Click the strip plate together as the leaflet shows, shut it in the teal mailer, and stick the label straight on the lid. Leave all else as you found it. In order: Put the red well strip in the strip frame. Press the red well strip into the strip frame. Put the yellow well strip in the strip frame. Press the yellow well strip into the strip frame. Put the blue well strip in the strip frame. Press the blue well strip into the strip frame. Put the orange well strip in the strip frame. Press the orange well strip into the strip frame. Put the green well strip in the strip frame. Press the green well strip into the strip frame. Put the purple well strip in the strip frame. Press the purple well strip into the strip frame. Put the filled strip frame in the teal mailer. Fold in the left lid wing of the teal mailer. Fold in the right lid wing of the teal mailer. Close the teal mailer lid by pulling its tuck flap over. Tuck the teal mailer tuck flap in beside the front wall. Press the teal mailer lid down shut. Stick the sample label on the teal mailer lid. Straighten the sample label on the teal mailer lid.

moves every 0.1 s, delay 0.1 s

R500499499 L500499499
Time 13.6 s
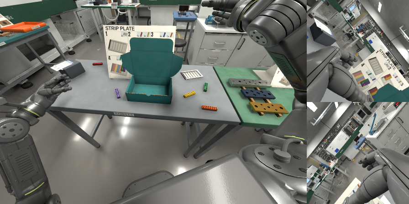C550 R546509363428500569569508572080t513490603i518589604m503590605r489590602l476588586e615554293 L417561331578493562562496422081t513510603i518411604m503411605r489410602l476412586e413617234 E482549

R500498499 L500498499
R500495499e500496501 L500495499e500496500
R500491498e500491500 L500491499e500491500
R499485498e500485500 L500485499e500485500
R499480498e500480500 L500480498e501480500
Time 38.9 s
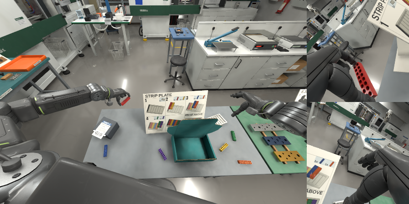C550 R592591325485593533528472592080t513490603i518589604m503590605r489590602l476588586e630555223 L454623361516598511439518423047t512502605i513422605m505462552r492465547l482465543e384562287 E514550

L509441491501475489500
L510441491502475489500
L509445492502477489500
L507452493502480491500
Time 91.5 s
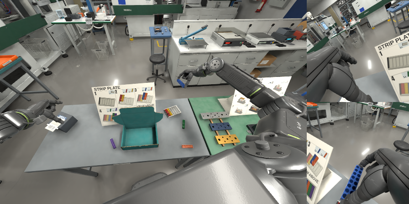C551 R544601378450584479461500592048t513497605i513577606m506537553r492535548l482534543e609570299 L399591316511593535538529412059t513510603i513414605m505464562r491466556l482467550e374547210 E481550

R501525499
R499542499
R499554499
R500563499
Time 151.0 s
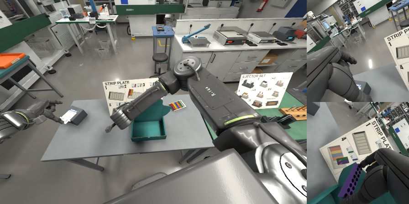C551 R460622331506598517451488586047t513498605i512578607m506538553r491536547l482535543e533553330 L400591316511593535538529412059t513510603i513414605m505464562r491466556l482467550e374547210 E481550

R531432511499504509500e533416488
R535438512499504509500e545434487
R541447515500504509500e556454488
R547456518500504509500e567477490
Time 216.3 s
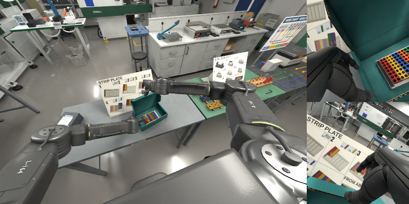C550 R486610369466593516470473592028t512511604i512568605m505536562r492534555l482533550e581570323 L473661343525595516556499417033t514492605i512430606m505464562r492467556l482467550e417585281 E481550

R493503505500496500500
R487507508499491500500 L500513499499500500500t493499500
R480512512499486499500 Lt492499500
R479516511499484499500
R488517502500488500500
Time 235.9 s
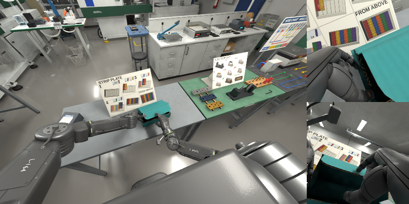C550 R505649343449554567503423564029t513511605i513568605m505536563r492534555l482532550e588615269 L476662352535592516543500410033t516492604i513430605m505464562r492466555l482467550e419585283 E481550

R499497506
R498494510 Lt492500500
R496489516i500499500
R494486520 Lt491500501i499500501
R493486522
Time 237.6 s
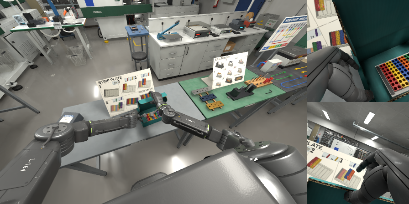C550 R494622369449564558496431572029t513511605i513568605m505536563r492534555l482532550e583609291 L476661352535592516544499410033t514492605i512430605m505464562r492466555l482467550e419585283 E481550

R497494508494497497500t500501500 Lt487499499i501498500
R507503485494497497500
R515509468493497497500 Li502498500
R519512459492497497500e532488486
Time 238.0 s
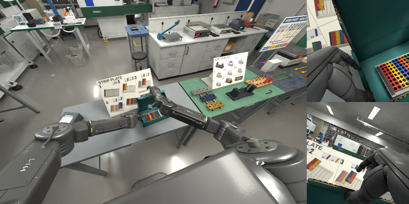C550 R492619373450569553492436576029t512510605i513568605m505536563r492534555l482532550e583605298 L476662352535592516544499410033t514493604i512430605m505464562r492466555l482467550e420585283 E481550

R519509460490496496500t501502500 Lt486499499
R515498471487495495500 Lt486499499i501498501
R510486485483493493500t500501500
R505476500480492491500t500499500
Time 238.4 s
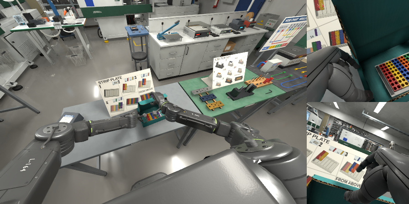C550 R497622361451575544487443581028t513511605i513568605m505536563r492534555l482532550e592601295 L476662352535592516544499410033t514492604i513429605m505464562r492466555l482467550e419585283 E481550

R500472512479492491500t500499500 Lt486499498
R496474522481492491500 Li501499500
R493478526484493493500
R493485521489495495500 Lt486499499
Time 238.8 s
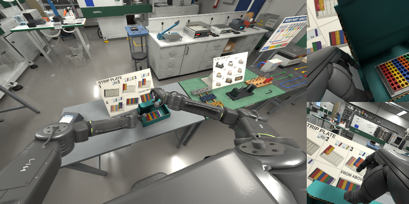C550 R498615362455586524476462589028t513511605i513568605m505536563r492534555l482532550e594589304 L476662352535592516544499410033t513492604i513429605m505464562r492466555l482467550e419585283 E481550

R495490513
Li501499500
R499499503 Lt485499499
hold
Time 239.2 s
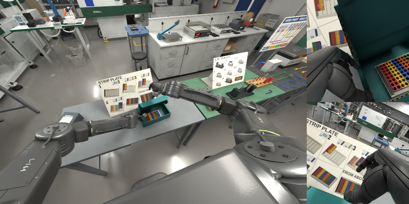C550 R496611366458590514471472591028t513511605i513568605m505536563r492534555l482532550e591584310 L476662352535592516544499410033t513492604i513429605m505464562r492466555l482467550e420585283 E481550

Li501500501
R499503501
R496515500500500501500
R493529498501500501500
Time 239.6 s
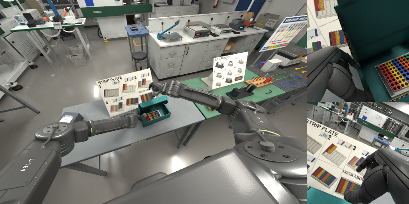C550 R496611367458590514471472591028t513511605i513568605m505536563r492534555l482532550e591584310 L476661352535592516544499410033t513492605i513429606m505464562r492466555l482467550e419585283 E481550

R493539497
R495541495502501501500
R499534493
R502526491502501501500
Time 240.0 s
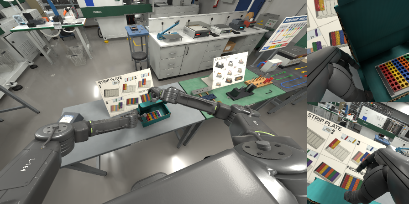C550 R494622365457589515471470591028t513511605i513568605m505536563r492534555l482532550e589589308 L476661352535592516544499410033t513492605i513429606m505464562r492466555l482467550e419585283 E481550

R504521488502501501500e506509488
R506520486503501501500 Li501500500
R507522485503501501500
R507524485503502502500
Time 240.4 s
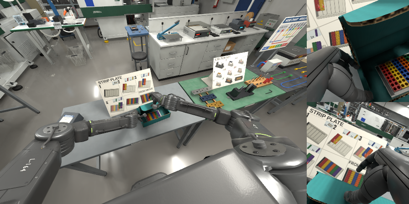C550 R496629362457588518473468591028t513511605i513568605m505536563r492534555l482532550e590593304 L476661352535592516544499410033t513492605i513429606m505464562r492466555l482467550e419585283 E481550

R507525486503502502500 Lt486499498i501500500
R506527488504502502500t499500500
R504528491
R502529494503501501500 Li501500500
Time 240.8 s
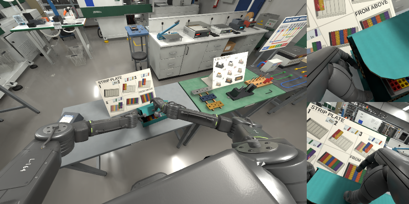C550 R498636357455586522475464590029t513511605i513568605m505536563r492534555l482532550e592597298 L476661352535592516544499410033t513492604i513429605m505464562r492466555l482467550e419585283 E481550

R500529500503501501500
R498528505503501501500
R495525511 Lt487499499i501501500
R494523514503501501500t499502500
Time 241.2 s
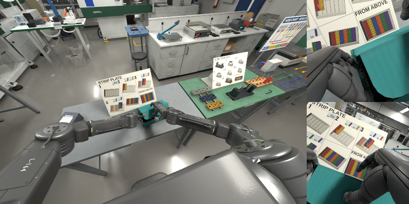C550 R498644357454585525476461589030t513509605i513568605m505536563r492534555l482532550e591603293 L476661352535592516544499410033t513492604i513428605m505464562r492466555l482467550e419585284 E481550

R495523512505502502500t499504500e484517491
R498525506507503503500 Lt487499499i501502501
R500526501507503503500t500507500
R501525498507503503500r500499500
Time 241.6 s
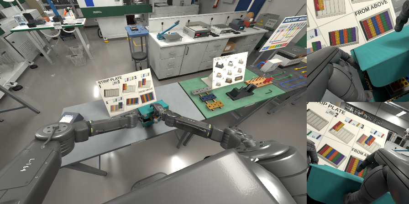C550 R497651360453583530479456587033t512507605i513568605m505536563r492534555l482532550e586607291 L476661352535592516544499410033t513492604i513428605m505464562r492466555l482467550e419585284 E481550

R501521498506503502500t500508499 Li501503500
R501517499505502502500t500509499
R500511500t500509499 Lt488499499
R500507501t500510500
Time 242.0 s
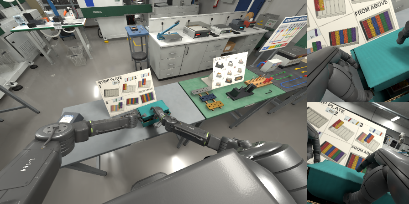C550 R498656359452580536482451585031t512508604i513568605m505536563r492533555l482532550e583614283 L476661352535592516544499410033t513491604i513428605m505464562r492466555l482467550e419585284 E481550

Rr500500501 Li501504501
Rt500510500
Rt500510500 Lt488499500
Rt500510500
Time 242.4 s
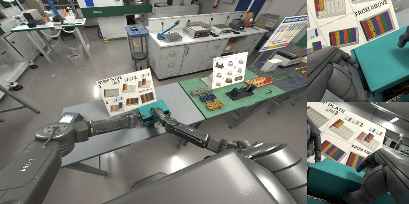C550 R498657358452579537482450585030t512509604i513568605m505536563r492534556l482532550e582615281 L476661352535592516544500410033t513492604i513429606m505464562r492466555l482467550e419585284 E481550

Rt500511499 L499501502500500500500
Li500504500
Rt501511499
Lt493499499
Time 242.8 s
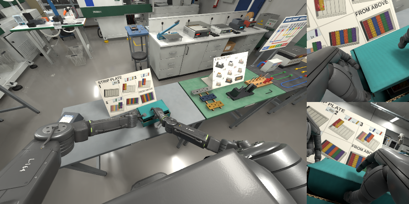C550 R498658358452580537482450585029t512510604i513568605m505536563r492534556l482532550e582615280 L476661352535592516544499410032t507491605i513431606m505464562r492466555l482467550e419584283 E481550

Lt498499499
Lt507501500
Lt509501500i500500499
Rr500499499 Lt508501500
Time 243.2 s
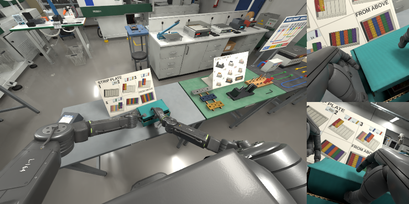C550 R498658357452580537482450585029t512511604i513568605m505536563r492534556l482532550e582615280 L476661352534592517544500410031t505491604i513431606m505464562r492466555l482467550e419585282 E481550

Rt502510499 L500499499t507501501
Lt507502501i500498500
Lt507502501
Rt503509499
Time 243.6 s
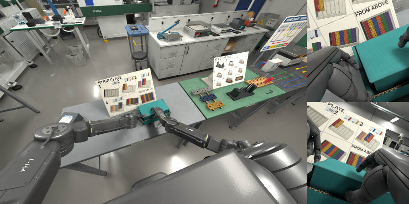C551 R498658357452579537482450585024t512515604i513568605m505536563r492534555l482532550e582615279 L476661352535592516544499410032t513492605i513431605m505464562r492466555l482467550e419585282 E481550

Rt501498500 Lt499500500
Rt500494501 Lt498501500i500498501
R500500496t499492501 Lt498506500i500493501
R500500492 Li500494500
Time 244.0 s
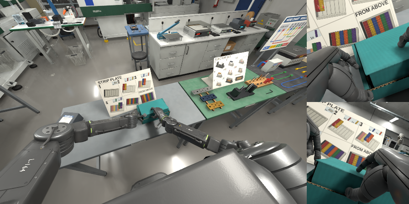C551 R498658357451579537482450585024t514516604i513568605m505536563r492533555l482532550e582615279 L476661352535592516544499410034t513493605i513429606m505464562r492466555l482467550e419585282 E481550

R500500487
R500500483501501500500
R500502480502501501500i500499500 L500501498
R502504480503502502500 L501501496500501501500
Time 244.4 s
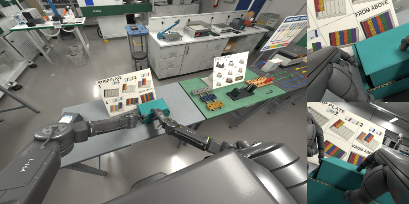C551 R498658354452579537483449585029t513512605i512570605m505536563r492533555l482532550e583615277 L476661351535592516544499410042t513498605i513424605m505464562r492466555l482467550e419585282 E481550

R502508483505502503500i500497500 L500494495
R503513485506502503500i501496500 L499483495
R503518488506502502500i501495500r500501500e478516464 L493469495
R503521490i500495500e477514469 L486459492
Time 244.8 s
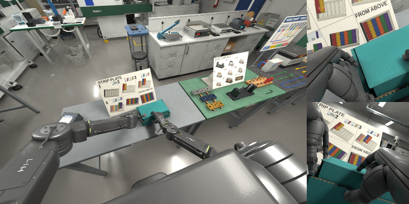C551 R499660350450576542486445582029t513511605i513570605m505536563r492533555l482532550e581619268 L476659351534593516543500410042t513498605i513423605m505464562r492466555l482467550e418584282 E481550

R502520492i500495500e478511476 L483456491
R501519494i500495500e480509482 L482460490
R501516496i500495500e484507488 L487471492
R501512497 L492483495
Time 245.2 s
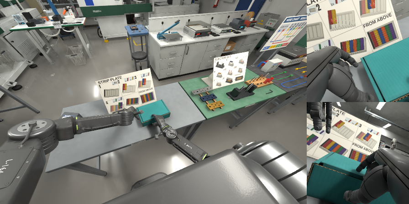C551 R499665348450574545487442581028t513511605i513568605m505536563r492534555l482532550e574623259 L472647348534593516544500410042t513498605i513423605m505464562r492466555l482467550e411577281 E481550

R501498499498500499500 L497492498500500500500
R500483500496499498500
R499472501493498497500
R500468500492497497500i500501500
